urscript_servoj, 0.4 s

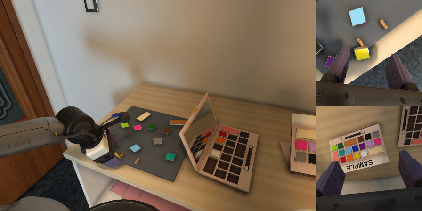R joints 111 22 -92 91 -70 96 -110, 515 -51 1088, 0 0 -100, 0 100 0, 94. L joints 82 107 -100 125 -97 47 -31, 339 495 847, 43 -18 -89, -71 -67 -21, 63. Torso joints 469. Base. Camera 11 182 1290, 76 36 -54, 41 -91 -3
servoj([1.9402, 0.3786, -1.5981, 1.5807, -1.2252, 1.6752, -1.9258]) # right
rq_move(0) # right
servoj([1.4235, 1.8643, -1.7397, 2.1901, -1.6855, 0.8164, -0.5405]) # left
rq_move(83) # left
set_torso([0.469])
set_base([0.000, 0.000, 0.0000])

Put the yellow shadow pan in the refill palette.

servoj([1.9391, 0.3785, -1.5990, 1.5815, -1.2266, 1.6738, -1.9254]) # right
servoj([1.4713, 1.8932, -1.8379, 2.2423, -1.9972, 0.7382, -0.0334]) # left
set_torso([0.470])
